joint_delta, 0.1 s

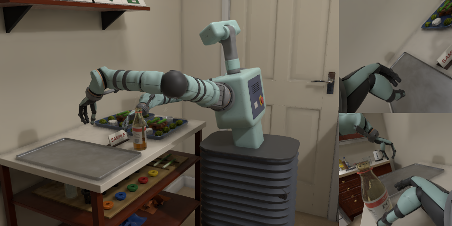R joints 88 6 -66 71 -94 36 -146, 408 305 84, -60 60 -53, 71 70 0, 81, tips 13 -7 104, 20 86 105, 6 86 106. L joints 102 113 -90 96 124 -62 15, 492 512 158, 0 0 -100, -100 9 0, 18, tips 13 -24 105, 21 -54 106, 5 -54 106. Torso joints 194. Base. Camera -373 1492 508, 45 -86 -25, -89 -46 -2

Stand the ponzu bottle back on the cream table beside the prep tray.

R525555516538513533504500t500500500i500500500m500500500 L500501500500501500498499t500499500i500500500m500500500 B500500500
